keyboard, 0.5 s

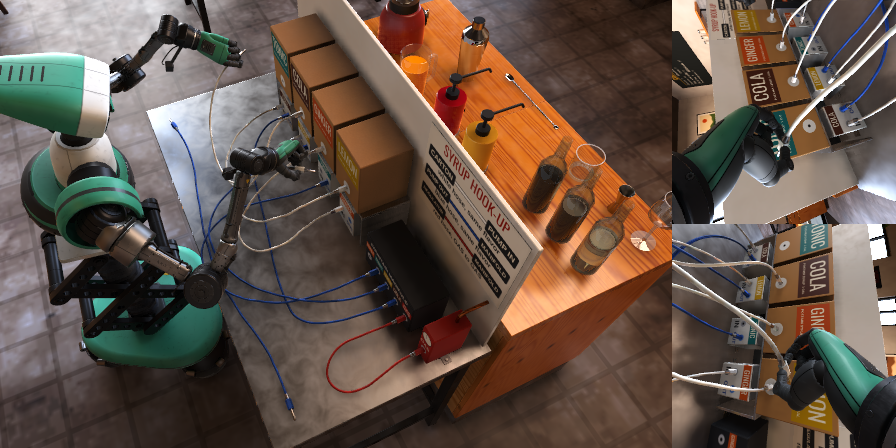R -95 1130 930, 61 79 -2, 10 -5 99, 3, tips 19 34 107, 18 59 107, 6 45 62, -10 43 56, -22 42 51. L -305 1097 1348, 54 60 59, -73 0 68, 2, tips 17 -35 106, 19 -59 108, 6 -45 63, -11 -43 55, -22 -42 50. Base. Camera 2192, 0 83 56, 100 0 0

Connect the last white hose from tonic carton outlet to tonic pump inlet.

R> d13 f101 w24 i1 q4 j2 x3 thumb -2 -7 6 index -2 6 5 ring -1 0 -1 L> d39 f16 s21 k3 e19 j1 x2
